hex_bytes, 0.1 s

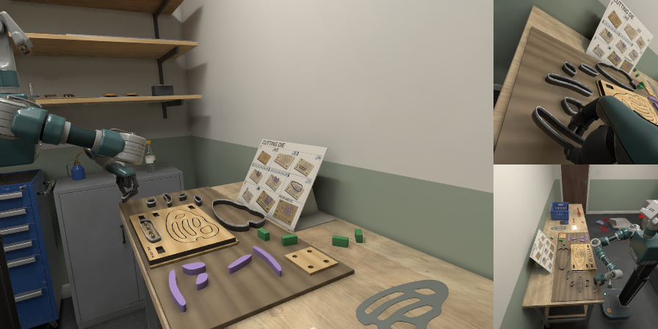R -528 339 1256, 0 100 0, 100 0 -1, 15, tips 15 31 124, 24 61 125, 6 61 125, -10 40 59, -21 40 54. Base. Camera 416, -1 19 98, 100 5 0

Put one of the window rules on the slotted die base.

6E58E87E57F07F67B6FF380080080080080080080080080080180C7EB7FD80F7E6800800800
